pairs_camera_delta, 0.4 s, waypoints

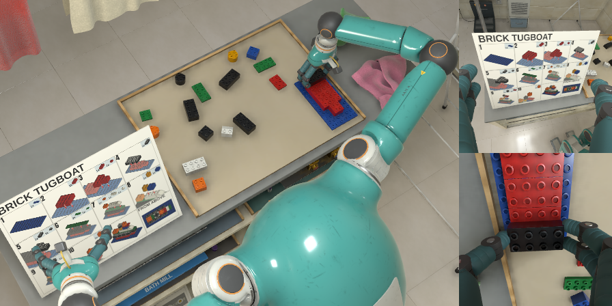R 258 -229 2041, -6 48 87, -83 46 -31, 57, tips 0 -37 145, 12 38 146, -12 37 147. L -322 186 1411, -25 -41 88, 94 -33 11, 126, tips 0 75 145, 12 -74 147, -12 -74 147. Base. Camera 1720, 5 -48 -87

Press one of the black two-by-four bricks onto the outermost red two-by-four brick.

R: position x=+0 y=+5 z=+9 rotation rx=+0.1 ry=-1.6 rz=+1.0 grip=-15 thumb thumb_x=+0 thumb_y=+30 thumb_z=-9 index index_x=+0 index_y=-25 index_z=-5 middle middle_x=+0 middle_y=-25 middle_z=-5 | L: position x=+0 y=+0 z=+0 | base forward=+0 left=+0 turn_left=+0.0
